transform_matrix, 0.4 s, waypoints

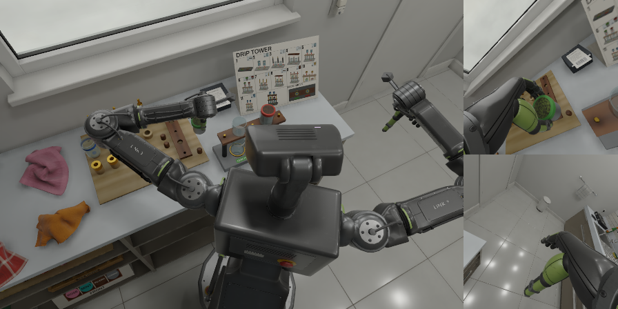R 489 -372 1134, -1 0 -100, 58 -82 -1, 96, tips 15 -12 123, 21 106 124, 4 106 125, -13 107 122, -28 104 102. L 386 326 1058, 0 1 -100, -74 -68 -1, 50, tips 15 -11 124, 24 -76 125, 6 -76 125, -10 -43 56, -22 -41 51. Base. Camera -262 68 1941, 51 10 -85, 23 -97 3
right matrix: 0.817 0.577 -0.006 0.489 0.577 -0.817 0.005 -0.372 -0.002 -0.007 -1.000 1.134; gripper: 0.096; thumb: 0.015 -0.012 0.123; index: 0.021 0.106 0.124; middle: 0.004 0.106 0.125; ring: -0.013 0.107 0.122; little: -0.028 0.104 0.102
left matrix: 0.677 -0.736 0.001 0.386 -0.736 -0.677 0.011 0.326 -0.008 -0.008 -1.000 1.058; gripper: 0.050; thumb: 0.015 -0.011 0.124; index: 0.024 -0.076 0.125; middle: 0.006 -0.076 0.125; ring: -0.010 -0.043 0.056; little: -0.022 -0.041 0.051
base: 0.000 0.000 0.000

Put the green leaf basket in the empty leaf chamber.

right matrix: 0.817 0.577 -0.005 0.489 0.577 -0.817 0.005 -0.373 -0.001 -0.007 -1.000 1.134
left matrix: 0.369 -0.930 -0.006 0.433 -0.930 -0.369 0.008 0.193 -0.010 0.002 -1.000 1.107; gripper: 0.035; thumb: 0.016 -0.034 0.121; index: 0.023 -0.065 0.123; middle: 0.006 -0.064 0.122; little: -0.021 -0.041 0.051
